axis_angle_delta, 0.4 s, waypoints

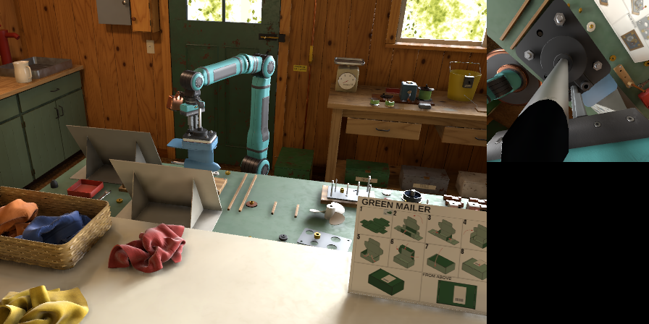R 537 -209 280, 0 0 -100, 86 -50 0, 14. Base. Camera 2325 427 967, -89 -20 -41, -22 97 2

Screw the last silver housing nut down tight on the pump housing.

position: -0.3 0.4 0.0; rotation: 0.00 0.01 -1.00 54.6; gripper: 0.7
base: 0.0 0.0 0.0
